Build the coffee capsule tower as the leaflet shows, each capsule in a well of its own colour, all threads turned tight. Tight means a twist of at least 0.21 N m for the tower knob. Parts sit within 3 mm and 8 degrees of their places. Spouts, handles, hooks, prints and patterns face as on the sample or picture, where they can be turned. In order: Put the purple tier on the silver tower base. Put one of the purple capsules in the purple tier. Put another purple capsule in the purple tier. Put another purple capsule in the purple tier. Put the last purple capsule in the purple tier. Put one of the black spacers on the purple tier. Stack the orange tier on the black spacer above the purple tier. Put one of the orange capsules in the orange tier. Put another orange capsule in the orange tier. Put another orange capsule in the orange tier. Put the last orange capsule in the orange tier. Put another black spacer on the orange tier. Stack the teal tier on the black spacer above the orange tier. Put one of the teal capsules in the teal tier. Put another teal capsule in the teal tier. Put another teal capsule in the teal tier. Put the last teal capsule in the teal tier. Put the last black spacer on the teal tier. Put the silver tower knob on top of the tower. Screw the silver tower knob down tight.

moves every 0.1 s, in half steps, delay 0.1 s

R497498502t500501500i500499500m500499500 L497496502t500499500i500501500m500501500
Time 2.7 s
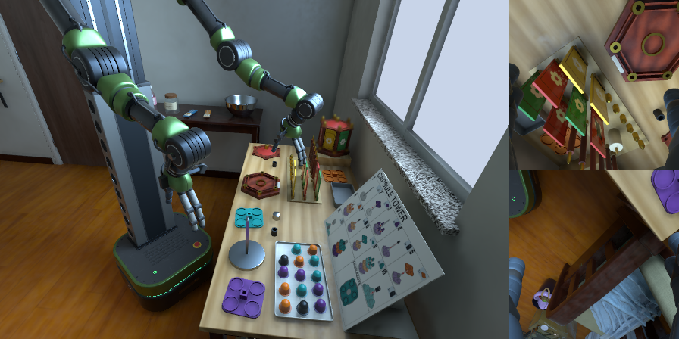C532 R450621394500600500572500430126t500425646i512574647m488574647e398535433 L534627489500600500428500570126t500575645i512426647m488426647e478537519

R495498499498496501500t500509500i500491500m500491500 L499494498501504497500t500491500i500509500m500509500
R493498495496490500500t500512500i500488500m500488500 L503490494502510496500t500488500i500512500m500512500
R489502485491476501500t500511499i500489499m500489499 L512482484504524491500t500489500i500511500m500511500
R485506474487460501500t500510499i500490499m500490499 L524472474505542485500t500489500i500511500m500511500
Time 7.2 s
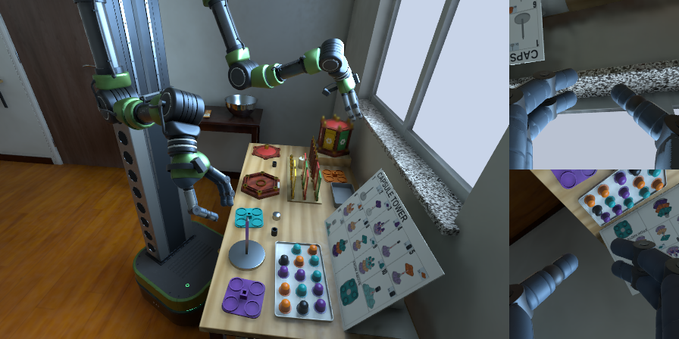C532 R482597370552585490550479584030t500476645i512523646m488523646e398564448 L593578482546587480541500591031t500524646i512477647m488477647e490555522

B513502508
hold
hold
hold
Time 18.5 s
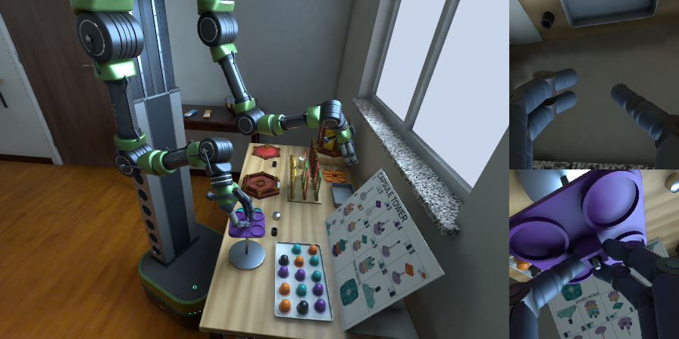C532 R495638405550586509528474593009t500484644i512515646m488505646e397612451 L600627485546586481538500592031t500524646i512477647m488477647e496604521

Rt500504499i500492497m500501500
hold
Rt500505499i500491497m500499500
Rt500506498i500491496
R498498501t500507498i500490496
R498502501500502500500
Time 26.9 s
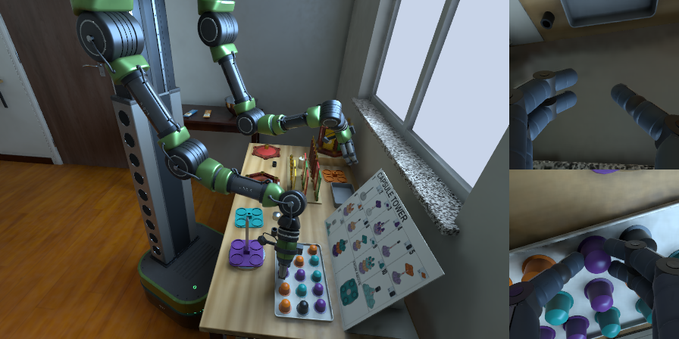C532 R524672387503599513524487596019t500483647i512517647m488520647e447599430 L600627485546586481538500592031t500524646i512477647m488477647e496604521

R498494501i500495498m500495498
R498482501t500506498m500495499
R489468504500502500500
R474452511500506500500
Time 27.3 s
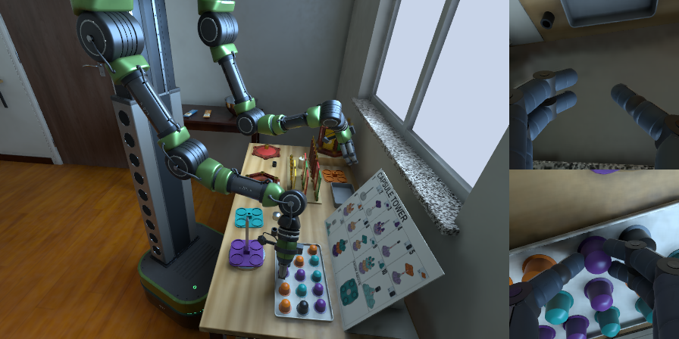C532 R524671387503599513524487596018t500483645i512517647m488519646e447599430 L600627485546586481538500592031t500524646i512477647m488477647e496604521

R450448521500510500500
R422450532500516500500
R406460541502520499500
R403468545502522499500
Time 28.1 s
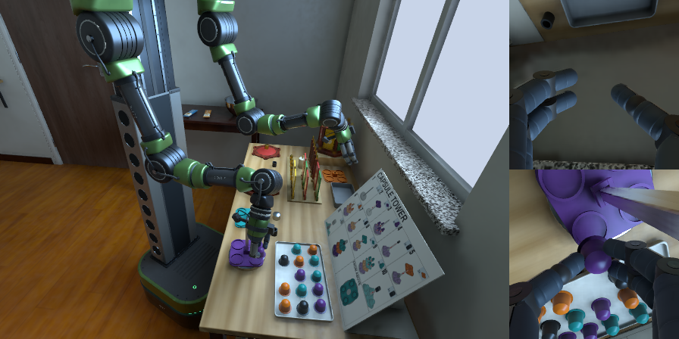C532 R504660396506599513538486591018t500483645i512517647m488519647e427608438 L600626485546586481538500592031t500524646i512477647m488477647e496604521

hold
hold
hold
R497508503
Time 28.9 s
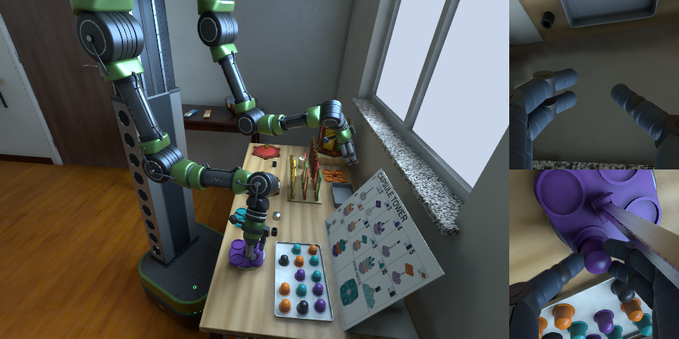C532 R502664397506599513539486591018t500483645i512517647m488519647e425609439 L600627485546586481538500592031t500524646i512477647m488477647e496604521

R498528501
hold
R498506501
hold
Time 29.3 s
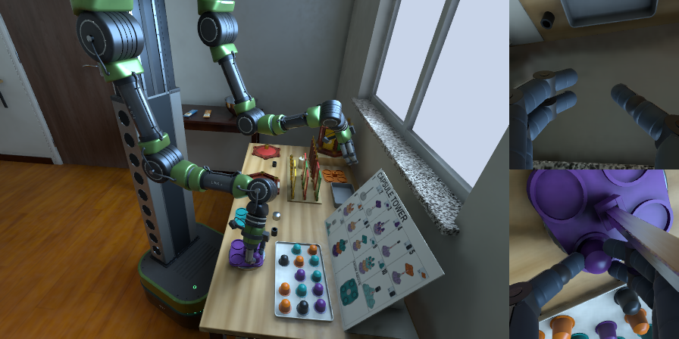C532 R502669397506599513539486591018t500483645i512517647m488519647e425609439 L600627485546586481538500592031t500524646i512477647m488477647e496604521

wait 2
Rt500504499i500497499m500496499
Rt500501500i500499500m500499500
Rt500499500i500501500m500501500
Rt500498500i500502500m500502500
Rt500497500i500504500m500504500
Rt500496500i500505500m500504500
Rt500494500m500504500
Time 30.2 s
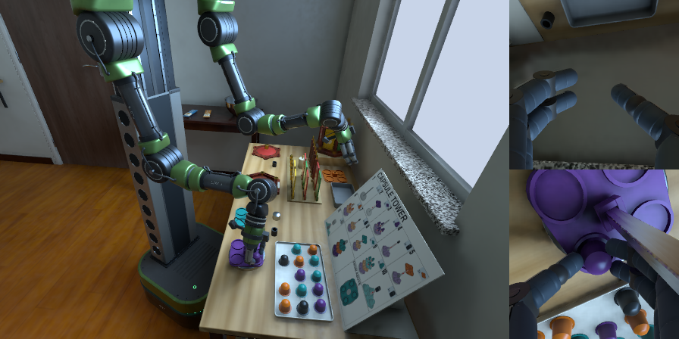C532 R501669398506599513539486591024t500481646i512520647m488522647e425609439 L600627485546586481538500592031t500524646i512477647m488477647e496604521

Ri500503500m500501500
Rm500499500
Rt500499500
R498496501
R498488501
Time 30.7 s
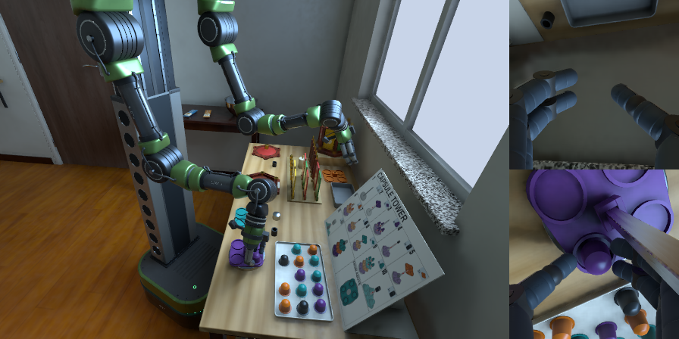C532 R501669398506599513539486591031t500475646i512523647m488524647e425609439 L600626485546586481538500592031t500524646i512477647m488477647e496604521

R498474501
R504456499500498500500
R511444496500494500500
R528452489500482500500
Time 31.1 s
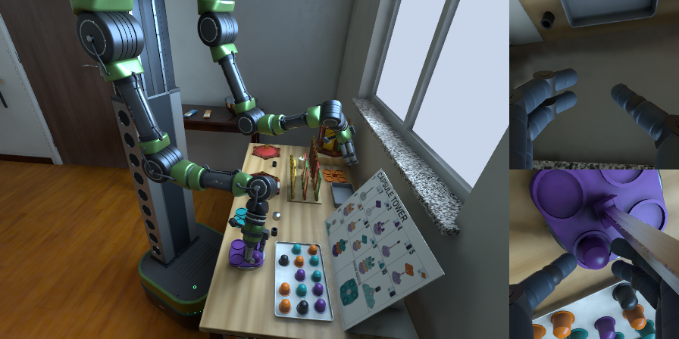C532 R502666398506599513539486591031t500475646i512523647m488523647e425609439 L600627485546586481538500592031t500524646i512477647m488477647e496604521

R545468483500470500500
R560484476500460500500
R567492474500456500500
R571494472500454500500
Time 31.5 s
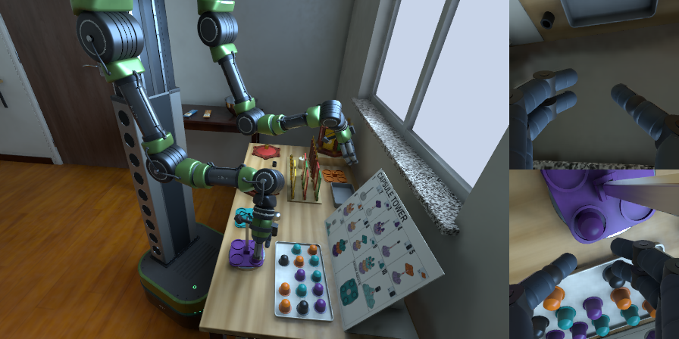C532 R508660395503599513526486596031t500475646i512523647m488523647e430607437 L600627485546586481538500592031t500524646i512477647m488477647e496604521

R572494474500452500500
R570496475499452498500
R570498475499452498500
R569500473499454498500
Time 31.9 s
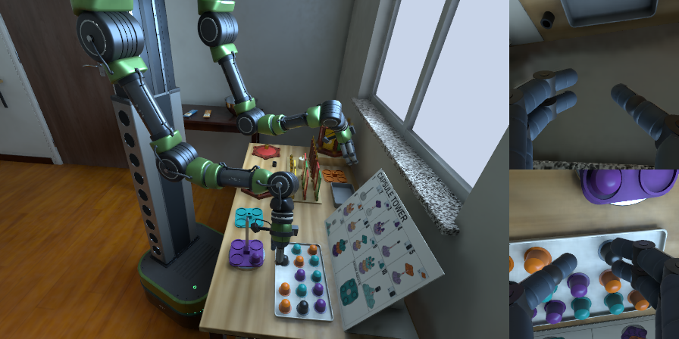C532 R520659391499599514500486599031t500475646i512523647m488523647e440603433 L600627485546586481538500592031t500524646i512477647m488477647e496604521

R571500472499454498500
R565502474499456498500
R558504479499460498500
R541512484499472498500
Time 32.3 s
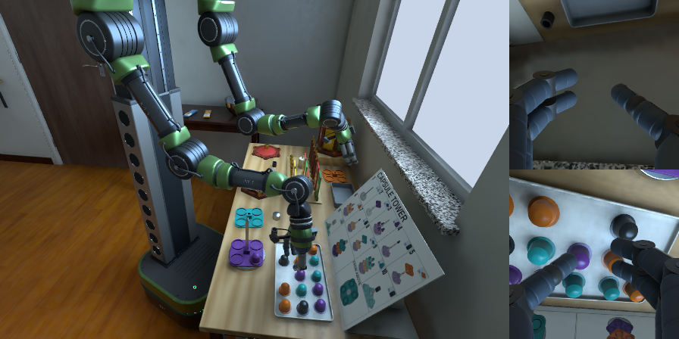C532 R531660386496599514474486595031t500475646i512523647m488523647e449598429 L600627485546586481538500592031t500524646i512477647m488477647e496604521

R526518489499482498500
R511516496
hold
hold
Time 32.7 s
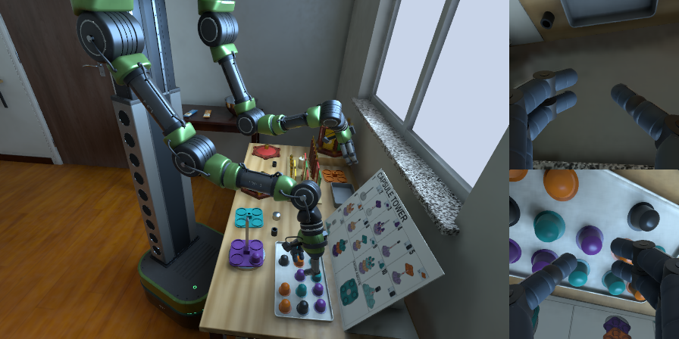C532 R537662384494599513461486591031t500475646i512523647m488523647e454594427 L600627485546586481538500592031t500524646i512477647m488477647e496604521

hold
R498498501500500500500
hold
R497504499
R496514499
R496526499
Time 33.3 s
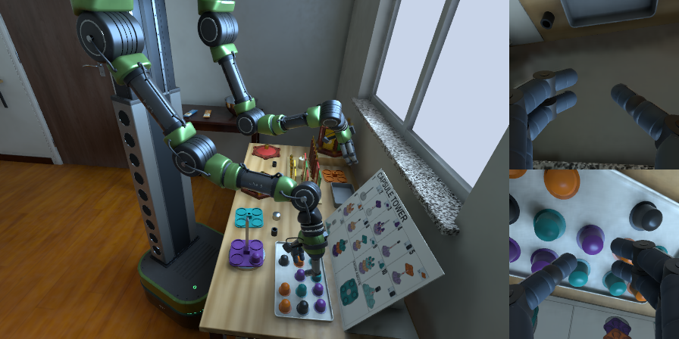C532 R537663384494599513461486591031t500475646i512523647m488523647e454594427 L600627485546586481538500592031t500524646i512477647m488477647e496604521

R496540501
R496544501
R496538501
R498526501
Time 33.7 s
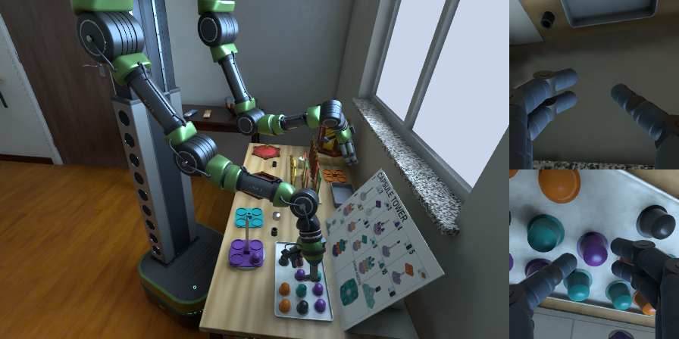C532 R537669384494599513461486591031t500475646i512523647m488523647e455593426 L600627485546586481538500592031t500524646i512477647m488477647e496604521

R498512501500500500500
hold
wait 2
Rt500505500i500495500m500495500
Rt500506500m500494500
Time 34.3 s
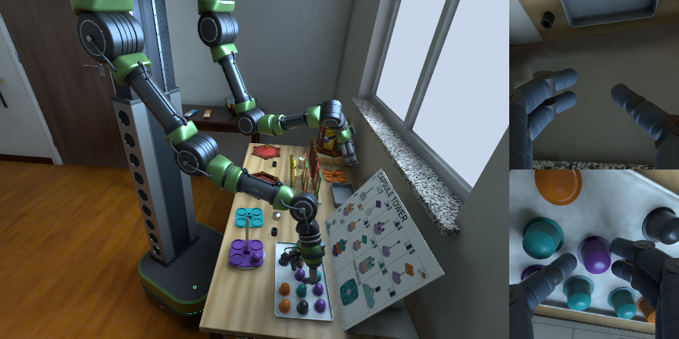C532 R537672384494599513461486591031t500475646i512523647m488523647e456592426 L600627485546586481538500592031t500524646i512477647m488477647e496604521

Rt500506500i500494500m500494500
Rt500506500i500494500m500494500
Rt500501500i500494500m500499500
Ri500494500m500499499
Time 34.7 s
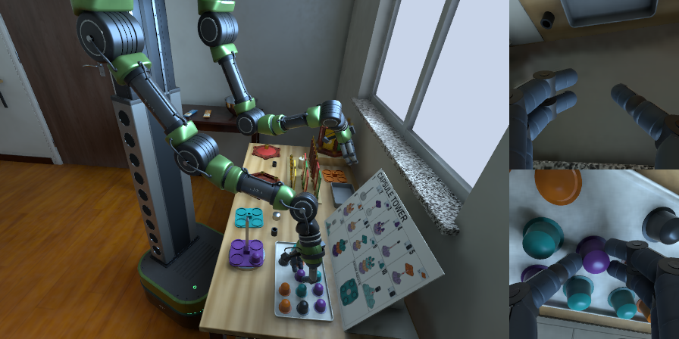C532 R537672384494599513461486591020t500481646i512517647m488518647e456592426 L600627485546586481538500592031t500524646i512477647m488477647e496604521

Rt500505498i500498499m500495498
Rt500508497m500494498
R498498501t500507498m500495499
R498488501i500498499
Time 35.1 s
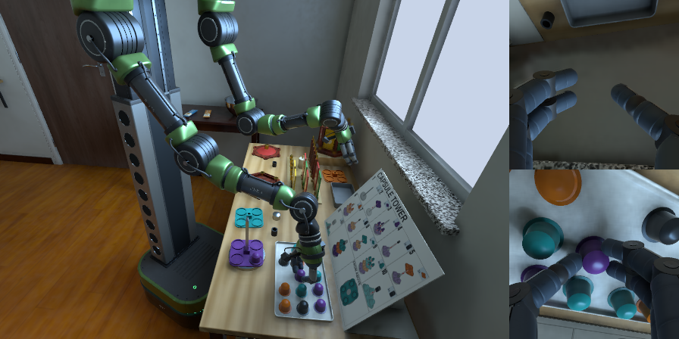C532 R537672384494599513461486591018t500481646i512516647m488518647e456593426 L600627485546586481538500592031t500524646i512477647m488477647e496604521

R496474501t500505499i500497499
R479458501
R456448502
R423454502m500494498
